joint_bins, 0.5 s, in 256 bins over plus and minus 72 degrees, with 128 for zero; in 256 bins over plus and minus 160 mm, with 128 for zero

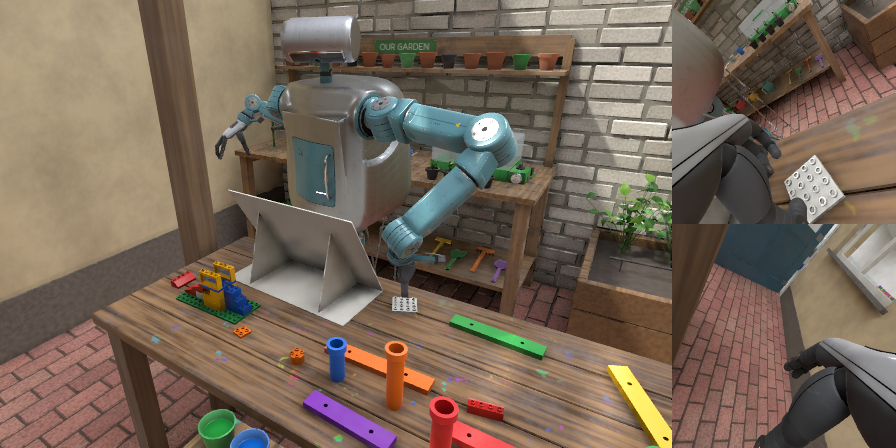R joints -49 18 92 121 86 -83 -29, 99 -581 216, 1 -1 -100, 97 -26 1, 96, tips 15 -12 123, 21 106 124, 4 106 125. L joints 69 94 -107 116 106 -67 -130, 168 411 52, 0 0 -100, 75 66 0, 35, tips 15 -12 111, 15 -81 112, 6 -43 74. Torso joints 292. Base. Camera 921 1029 654, -59 -70 -40, -76 65 -2

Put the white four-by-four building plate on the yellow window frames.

128 128 128 128 128 128 128 255 128 128 128 128 128 128 128 128 128 124 122 125 122 128 134 126 94 128 128 128 128 128 128 128 128 128 128 128 128 128
